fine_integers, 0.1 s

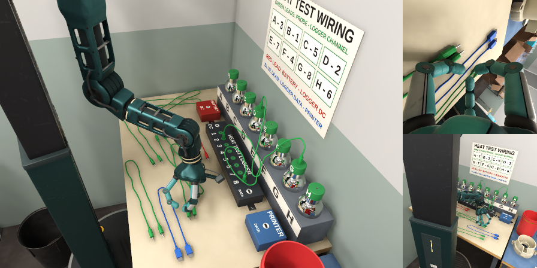R 166 -266 38, -52 -44 -73, -74 -20 65, 20, tips 0 -19 137, 16 9 137, -16 9 137. Base. Camera -55 -745 797, 39 65 -65, 86 -51 1
16579,-26626,3833,19820,-13598,-2523,2026,0,-1872,13656,1557,899,13671,-1610,929,13682,0,0,0

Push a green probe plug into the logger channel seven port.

16606,-26575,3143,19818,-13598,-2566,2047,0,-1885,13635,1578,876,13690,-1661,1017,13732,4,1,-1
